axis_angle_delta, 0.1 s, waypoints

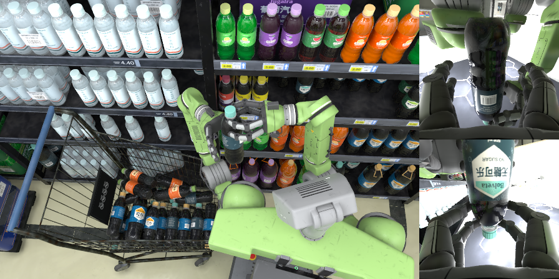R 267 280 1526, -29 95 -9, -94 -27 20, 54, tips 19 -34 146, 18 36 146, -18 21 146, -18 -20 146. L 249 269 1425, -60 -77 23, 78 -63 -5, 126, tips 18 73 147, 18 -73 147, -18 -74 147, -18 73 147. Base. Camera -257 151 2432, 44 17 -88, 27 -96 -5

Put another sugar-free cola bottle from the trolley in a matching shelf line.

right position: 0.0 -0.1 0.1; rotation: -0.35 0.94 0.00 0.3; gripper: 4.0; thumb: 0.0 3.6 -1.4; index: 0.1 -5.1 -2.4; middle: 0.0 -4.6 -2.9; ring: 0.1 4.3 -2.6
left position: 2.4 3.2 -1.1; rotation: -0.61 -0.70 -0.37 0.5; thumb: 0.0 0.0 0.0; index: 0.0 0.0 0.0; middle: 0.0 0.0 0.0; ring: 0.0 0.0 0.0
base: 0.0 0.0 0.0
